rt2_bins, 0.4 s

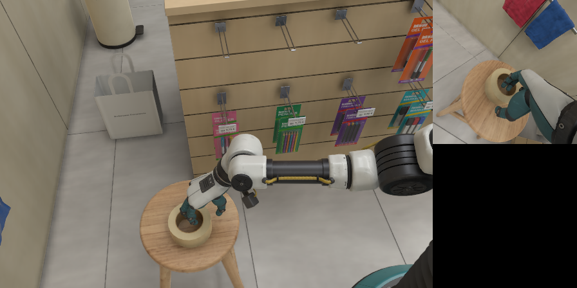R 592 -299 459, 0 0 -100, 97 26 0, 48, tips 15 15 124, 24 78 125, 6 79 125, -10 40 66, -21 39 60. Camera 517 177 1324, 5 -63 -77, -100 -1 -5

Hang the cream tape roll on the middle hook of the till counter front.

0 128 128 120 128 128 128 167 128 135 128 128 120 128 128 121 128 128 128 128 128 128 128
